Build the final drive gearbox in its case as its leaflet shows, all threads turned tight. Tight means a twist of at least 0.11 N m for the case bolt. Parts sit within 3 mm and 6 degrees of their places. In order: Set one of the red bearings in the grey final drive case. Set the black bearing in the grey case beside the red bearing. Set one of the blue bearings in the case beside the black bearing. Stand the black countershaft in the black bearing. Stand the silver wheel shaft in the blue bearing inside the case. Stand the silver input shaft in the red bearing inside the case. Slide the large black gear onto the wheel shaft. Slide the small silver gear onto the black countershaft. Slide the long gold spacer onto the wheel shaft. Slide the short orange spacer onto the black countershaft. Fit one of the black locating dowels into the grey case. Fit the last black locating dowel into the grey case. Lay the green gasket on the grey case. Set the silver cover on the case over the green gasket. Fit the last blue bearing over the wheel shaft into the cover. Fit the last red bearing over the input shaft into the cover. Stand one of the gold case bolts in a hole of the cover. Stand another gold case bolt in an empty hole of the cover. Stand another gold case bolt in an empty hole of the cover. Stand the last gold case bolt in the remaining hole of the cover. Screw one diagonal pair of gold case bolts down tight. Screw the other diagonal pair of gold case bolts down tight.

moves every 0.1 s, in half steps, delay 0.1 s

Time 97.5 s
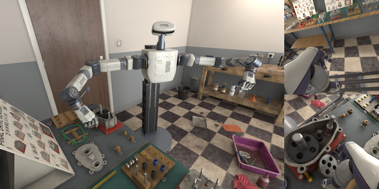C524 R421625420482591537586533461052t515501624i516593625m506544574r490540566l479539560e412556487 L670589471471595510533501594041t515492624i515415626m507456574r490460566l478461560e678559566

Ri499501500
hold
hold
R497502501501500503500t500506500i500494500
hold
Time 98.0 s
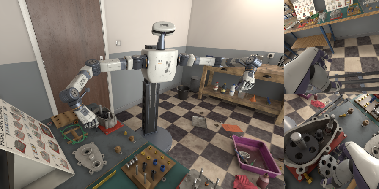C524 R421626419482591536586532461052t515501624i515592625m506544574r490540566l479539560e412556486 L670589471471595509533501594041t515492624i515415626m507456574r490460566l478461560e678559566

Rt500506500
R500502500t500505500i500494500
Rt500505500
Rt500501500i500499500
Rt500507500i500494500m500500499r500500499l500500499
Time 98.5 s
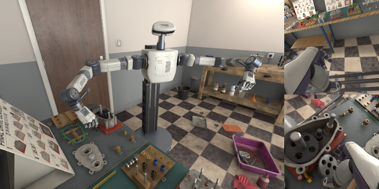C524 R421626419481591537586533461042t515507624i515586625m506544574r490540566l479539560e412556486 L670589471471595510533501594041t515492624i515415626m507456574r490460566l478461560e678559566

Rt500512500i500488500m500500497r500500497l501500497
Rt501516499i501484499
Rm500500497r500500497
Rt500516499m500500497r500500497l501500497
Rm500500497
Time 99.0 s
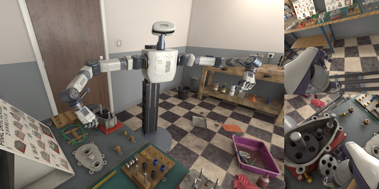C524 R421626419481591537586533461040t515509624i515584625m506544570r490540563l479539557e412556486 L670589471471595510533501594041t515492624i515415626m507456574r490460566l478461560e678559566

Rm500500497r500500497
Rm500500497r500500497l500500498
hold
R499500502t501516499m500500497r500501498l500501498
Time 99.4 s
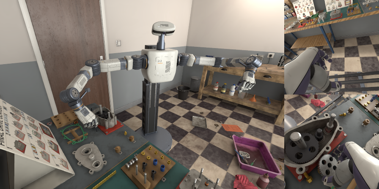C524 R421626419481591537586533461040t515509624i515584625m506544567r490540559l479539554e412556486 L670589471471595510533501594041t515492624i515415626m507456574r490460566l478461560e678559566

hold
hold
R500498500i501484499m500501498r500501499l500501499
R500486500
R500466500
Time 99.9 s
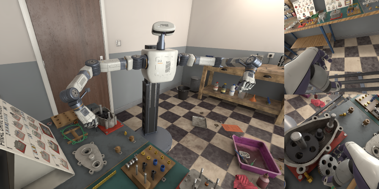C524 R421626420481591537586533461040t515509624i515585625m506544564r490541558l479540552e412556486 L670589471471595510533501594041t515492624i515415626m507456574r490460566l478461560e678559566

R500442500t502515499r499501499l500501499
R503424502498500499500
R519418511489498495500
R540422520477494487500r500502499
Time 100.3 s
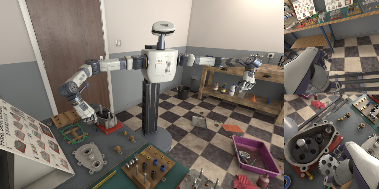C524 R421616420481591536586533461041t515509624i515585625m506545563r490542557l478542551e411555489 L669589471471595510533501594041t515492624i515415626m507456574r490460566l478461560e678559566

R561430532469492481500
R572440537465490481500
R573460538466490482500e478496582
R565482532471492482500
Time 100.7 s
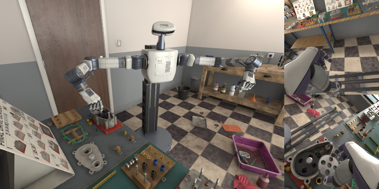C524 R434600426491599513592513462041t516509624i515584625m506545563r490543556l478542551e404551508 L669589471471595509533501594041t515492624i515415626m507456574r490460566l478461560e678559566

R541510521479494485500
R519528511486496488500
R507524505
Rt499516499i501485499
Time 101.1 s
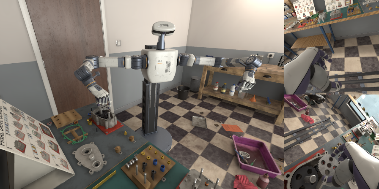C524 R442602429500600499593500464041t516509624i515584625m506545563r490543556l478542551e403551514 L670589471471595509533501594041t515492624i515415626m507456574r490460566l478461560e678559566

hold
hold
hold
R499500497504500498500
